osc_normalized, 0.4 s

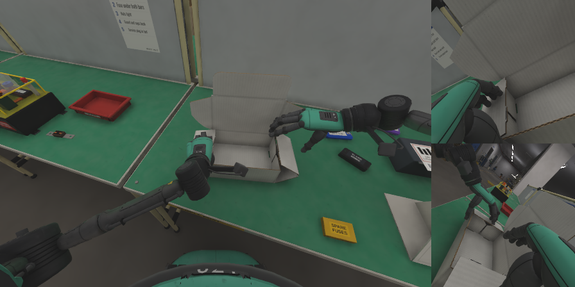R 431 -219 154, 12 38 -91, 24 88 40, 96, tips 15 -13 123, 21 105 125, 4 106 126, -12 107 122, -28 104 102. L 431 22 76, 33 -9 -94, -94 -6 -33, 92, tips 14 3 125, 21 -103 124, 3 -105 124, -13 -96 121, -28 -96 106. Base. Head 0 46. Camera 114 0 529, 63 0 -77, 0 -100 0

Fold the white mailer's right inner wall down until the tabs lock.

[-0.001, -0.065, -0.054, 0.081, -0.023, 0.026, -0.89, -0.005, 0.070, 0.017, 0.001, -0.043, 0.012, 0.000, -0.007, 0.000, 0.000, -0.032, 0.001, 0.004, -0.030, 0.013, -0.002, -0.003, 0.004, 0.002, 0.065, -0.010, -0.60, 0.001, -0.018, 0.002, -0.002, 0.005, 0.001, 0.004, 0.000, 0.001, 0.000, 0.000, 0.000, 0.000, 0.000, 0.000, 0.000, 0.000, 0.000, 0.000, 0.000]
